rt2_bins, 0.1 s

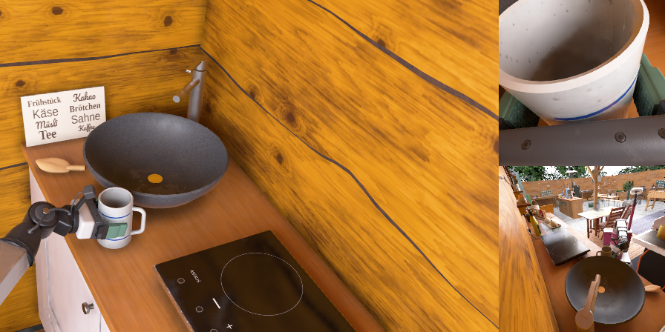R 814 -183 72, 66 -72 -22, -74 -67 -1, 86. Camera -233 -610 1089, 81 9 -58, 23 -96 17

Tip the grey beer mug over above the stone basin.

0 129 128 127 127 130 128 0
